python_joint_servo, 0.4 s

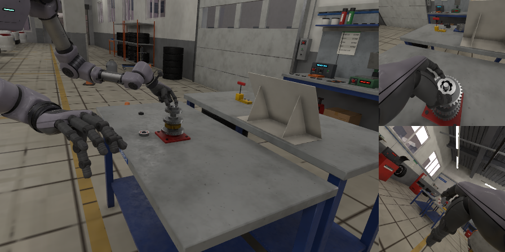R joints -8 2 120 145 36 -149, 536 -239 259, 66 -27 -70, 68 -19 71, 96, tips 15 -12 123, 26 105 124, 5 106 125, -16 106 122, -40 102 103. L joints -10 33 99 -3 -58 106, 469 518 162, 51 -17 -84, -21 -97 7, 26, tips 17 -18 124, 23 -73 125, 5 -45 63, -12 -43 56, -28 -40 51. Torso joints 593. Base. Camera 767 -606 484, -17 92 -34, 98 20 7
right.servo_j([-0.140, 0.031, 2.092, 2.534, 0.628, -2.607])
right.gripper.move(0.096)
right.move_thumb(0.015, -0.012, 0.123)
right.move_index(0.026, 0.105, 0.124)
right.move_middle(0.005, 0.106, 0.125)
right.move_ring(-0.016, 0.106, 0.122)
right.move_little(-0.040, 0.102, 0.103)
left.servo_j([-0.168, 0.578, 1.727, -0.048, -1.021, 1.844])
left.gripper.move(0.026)
left.move_thumb(0.017, -0.018, 0.124)
left.move_index(0.023, -0.073, 0.125)
left.move_middle(0.005, -0.045, 0.063)
left.move_ring(-0.012, -0.043, 0.056)
left.move_little(-0.028, -0.040, 0.051)
torso.move(0.593)
base.move(0.000, 0.000, 0.000)

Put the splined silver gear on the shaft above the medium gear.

right.servo_j([-0.138, 0.030, 2.091, 2.534, 0.627, -2.607])
left.servo_j([-0.158, 0.551, 1.677, -0.072, -0.977, 1.839])
left.gripper.move(0.010)
left.move_thumb(0.023, -0.052, 0.113)
left.move_index(0.020, -0.041, 0.113)
left.move_little(-0.027, -0.040, 0.051)
